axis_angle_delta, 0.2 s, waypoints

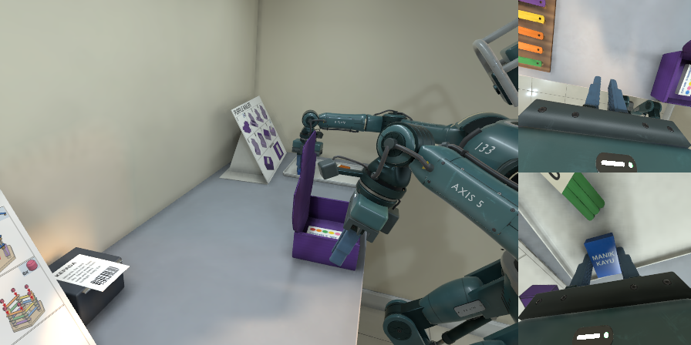R 584 -390 23, -1 0 -100, -99 12 1, 43. L 378 381 161, 32 0 -95, 0 -100 0, 15. Base. Camera 359 895 480, 29 -89 -35, -94 -33 5

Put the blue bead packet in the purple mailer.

right position: -0.1 0.1 3.9; rotation: 0.34 -0.82 0.47 0.2; gripper: 3.5
left position: 0.0 0.0 0.0
base: 0.0 0.0 0.0
